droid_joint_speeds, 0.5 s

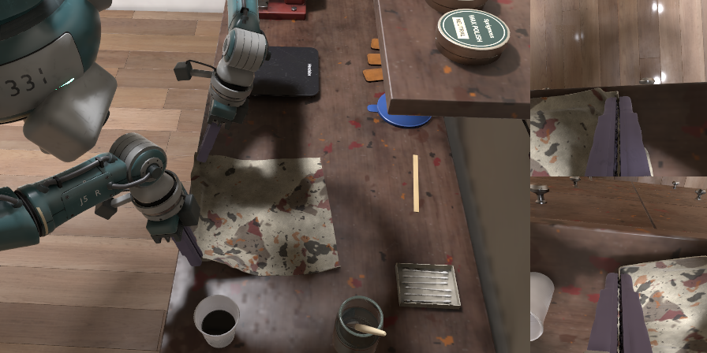R joints 71 -1 -100 89 61 -73 50, 295 84 46, 16 15 -98, -71 71 0, 2. L joints -38 68 8 135 77 -77 81, 132 227 53, -17 -34 -93, -73 67 -11, 2. Torso joints 675. Camera 724 -142 790, -49 43 -76, 67 75 -1

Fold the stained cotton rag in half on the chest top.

[0.01, 0.01, 0.02, 0.01, 0.01, 0.00, -0.02, 0.95, -0.05, -0.01, 0.08, 0.01, 0.02, -0.01, -0.03, 0.94, 0.000]
